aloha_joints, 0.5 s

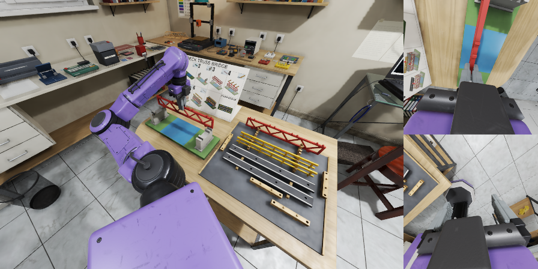R joints 164 55 41 115 93 113 -173, 398 -257 242, 0 0 -100, -1 -100 0, 94. L joints 104 117 101 106 -26 -152 -9, 262 603 156, 0 0 -100, -89 -46 0, 7. Torso joints 630. Head 62 47. Camera 88 71 546, 32 60 -73, 88 -47 0
[1.817, 2.036, 1.764, 1.857, -0.446, -2.656, -0.163, 0.07, 2.869, 0.955, 0.718, 2.010, 1.615, 1.976, -3.018, 1.00, 0.630, 1.083, 0.819]

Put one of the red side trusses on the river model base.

[1.815, 2.042, 1.752, 1.867, -0.470, -2.635, -0.186, 0.00, 2.869, 0.957, 0.717, 2.012, 1.615, 1.974, -3.016, 1.00, 0.630, 1.080, 0.819]
